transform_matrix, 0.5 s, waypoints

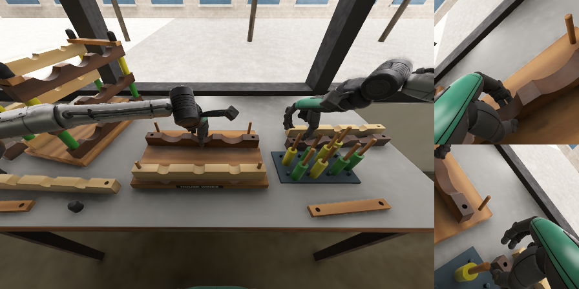R 567 -248 873, 0 0 -100, 90 43 0, 43, tips 15 17 124, 24 76 125, 6 76 125, -10 41 66, -22 39 59. L 585 49 818, 0 0 -100, -100 4 0, 22, tips 15 -28 124, 24 -65 125, 7 -65 125, -10 -41 58, -21 -40 52. Base. Head 0 30. Camera 203 0 1183, 70 0 -71, 0 -100 0
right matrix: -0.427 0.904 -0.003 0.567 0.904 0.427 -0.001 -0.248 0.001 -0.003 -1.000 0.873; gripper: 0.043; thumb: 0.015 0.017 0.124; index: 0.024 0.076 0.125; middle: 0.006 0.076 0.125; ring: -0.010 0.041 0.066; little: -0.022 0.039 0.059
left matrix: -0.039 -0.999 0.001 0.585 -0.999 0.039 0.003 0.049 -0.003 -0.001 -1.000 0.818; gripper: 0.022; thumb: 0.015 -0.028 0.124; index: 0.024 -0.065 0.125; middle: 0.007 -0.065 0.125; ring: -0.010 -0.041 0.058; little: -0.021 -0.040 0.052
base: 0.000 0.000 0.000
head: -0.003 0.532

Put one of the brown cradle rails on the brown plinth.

right matrix: -0.427 0.904 -0.003 0.567 0.904 0.427 -0.001 -0.248 0.000 -0.003 -1.000 0.873; little: -0.021 0.039 0.059
left matrix: -0.017 -1.000 0.002 0.627 -1.000 0.017 0.001 0.049 -0.001 -0.002 -1.000 0.891; gripper: 0.007; thumb: 0.017 -0.052 0.117; index: 0.022 -0.056 0.122; middle: 0.005 -0.054 0.121; ring: -0.010 -0.042 0.056; little: -0.021 -0.041 0.052
head: -0.004 0.531
